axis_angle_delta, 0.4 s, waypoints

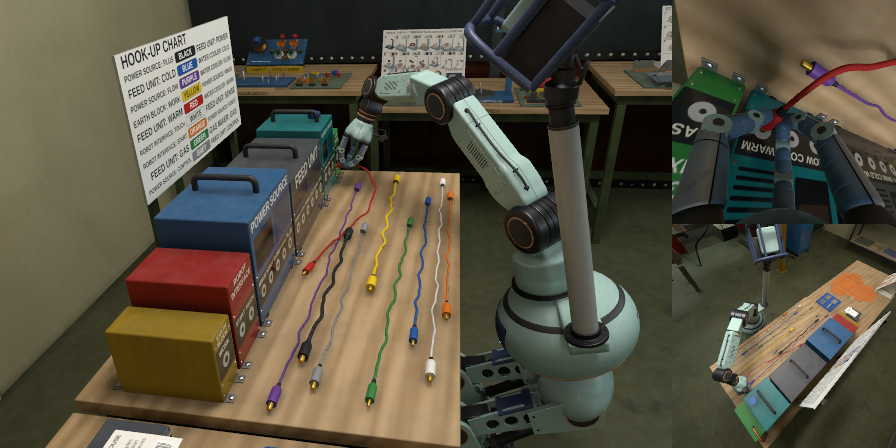R 506 -418 81, 40 15 -91, -5 99 14, 6, tips 0 -23 145, 4 2 147, -5 1 147. Base. Camera 200 1225 719, 19 -87 -46, -98 -18 -5

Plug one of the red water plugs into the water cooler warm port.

position: 0.6 0.0 0.1; rotation: -0.08 -0.49 0.87 0.2; gripper: 3.1; thumb: 0.0 2.3 -1.2; index: -3.3 -1.9 -3.2; middle: 3.4 -1.8 -3.2
base: 0.0 0.0 0.0
